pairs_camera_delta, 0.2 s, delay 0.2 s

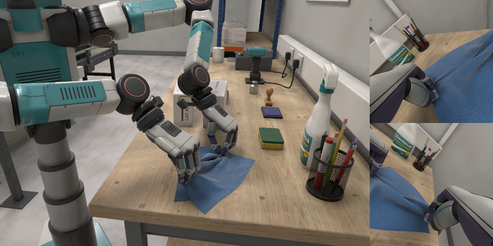R 4 117 613, 13 92 36, 88 6 -47, 0, tips 22 42 121, 21 57 122, 4 55 123, -12 56 119, -28 57 107. L 106 82 785, -3 92 39, -89 -20 41, 0, tips 21 -43 121, 21 -59 122, 4 -52 121, -13 -56 119, -28 -57 107. Camera 1319, 0 -91 -42

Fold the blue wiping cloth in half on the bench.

R: position x=+1 y=-5 z=-3 rotation rx=+0.0 ry=+0.0 rz=+0.0 thumb thumb_x=+0 thumb_y=+3 thumb_z=-1 index index_x=+0 index_y=-1 index_z=+0 middle middle_x=+0 middle_y=+0 middle_z=+0 ring ring_x=+0 ring_y=+0 ring_z=+0 little little_x=+0 little_y=+0 little_z=+0 | L: position x=+0 y=-12 z=-4 rotation rx=+0.2 ry=+0.0 rz=-1.0 thumb thumb_x=+1 thumb_y=-2 thumb_z=-1 index index_x=+0 index_y=+3 index_z=+0 middle middle_x=-1 middle_y=-3 middle_z=+2 ring ring_x=+0 ring_y=-1 ring_z=+0 little little_x=+0 little_y=+0 little_z=+0
